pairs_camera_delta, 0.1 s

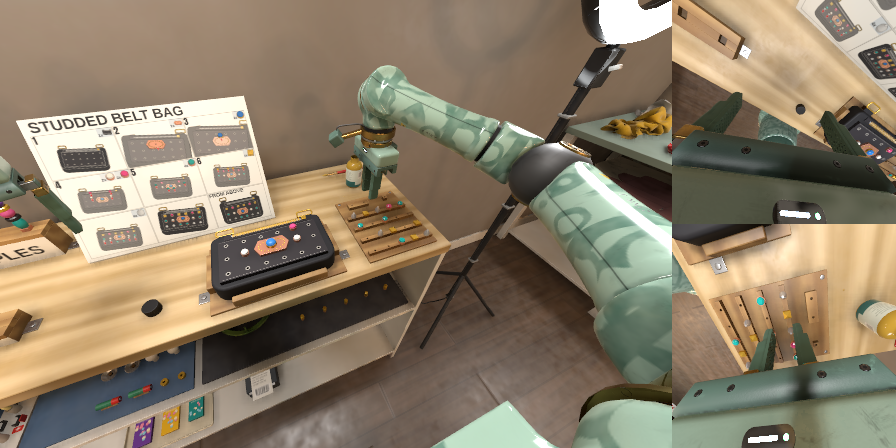R 81 -82 575, -1 72 69, -37 -65 67, 25. L -455 29 344, 0 72 69, 74 -47 48, 110. Base. Camera 1281, 0 -72 -70

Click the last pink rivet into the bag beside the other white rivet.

R: position x=+42 y=-8 z=+21 rotation rx=+0.1 ry=+0.2 rz=-0.1 | L: position x=+0 y=+0 z=+0 | base forward=+0 left=+0 turn_left=+0.0
